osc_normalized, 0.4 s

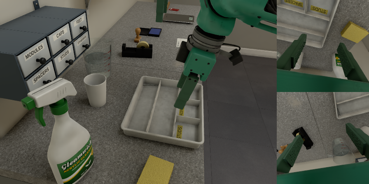R 442 -177 1133, 0 0 -100, 0 100 0, 104. L 338 163 1039, 21 0 -98, 0 100 0, 73. Camera 353 587 1351, 17 -78 -60, -97 -23 2

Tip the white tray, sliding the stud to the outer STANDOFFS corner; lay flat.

done
